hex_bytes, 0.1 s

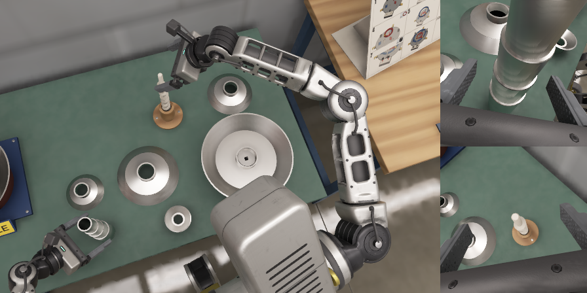R -88 880 483, -62 77 14, 22 0 98, 110. L -282 1092 97, 60 55 58, 70 0 -72, 88. Base. Camera 1937, 5 95 30, 100 -5 0

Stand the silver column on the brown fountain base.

8008008008008008000007FE80582B800800800333800800800
